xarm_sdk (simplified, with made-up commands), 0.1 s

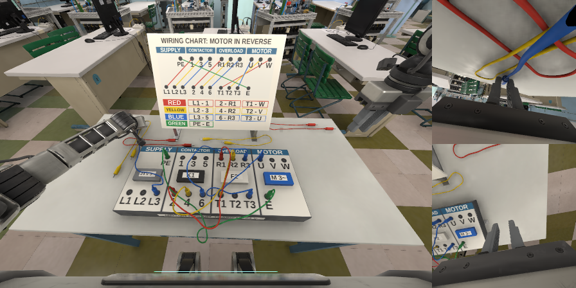R 412 -399 219, -1 0 -100, 1 -100 0, 21. L 628 385 19, 65 31 -70, -42 91 0, 13. Base. Head 0 50. Camera 117 0 496, 64 0 -77, 0 -100 0
right.set_servo_cartesian([411.7, -399.1, 219.1, -179.8, 0.4, 0.3])
right.set_gripper_position(165)
left.set_servo_cartesian([627.6, 384.7, 18.5, 179.6, 45.9, -155.2])
left.set_gripper_position(103)
base.move(0.0, 0.0, 0.0)
head.move(0.0, 50.0)

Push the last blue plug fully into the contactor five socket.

left.set_servo_cartesian([627.6, 384.7, 14.5, 179.6, 45.9, -155.2])
left.set_gripper_position(92)
head.move(-0.1, 50.0)
